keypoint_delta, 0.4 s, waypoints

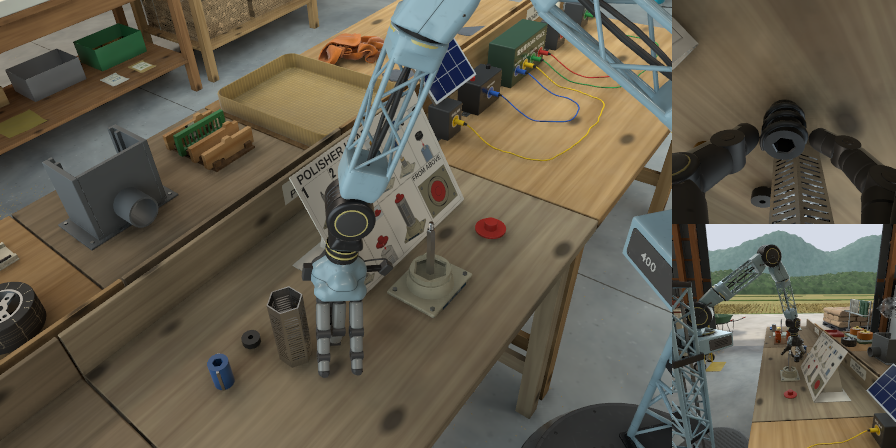R -93 878 746, -22 98 -4, 18 0 -98, 46, tips 0 -35 176, 30 119 162, 0 34 178, -30 119 162. Base. Camera 927, -6 64 76, 100 9 0

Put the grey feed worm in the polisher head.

R500504499504499479496500521t500508499i500505496m500490498r500505496 B500500500
